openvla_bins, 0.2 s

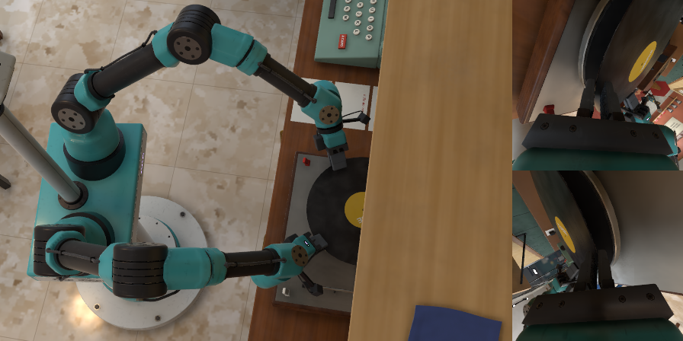R 161 188 1799, 67 -25 70, -43 64 64, 7. L 220 -21 1875, 24 87 44, 18 40 -90, 13. Camera 2723, -6 -36 -93

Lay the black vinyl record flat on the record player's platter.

128 131 136 128 128 128 15 128 131 137 128 128 128 26
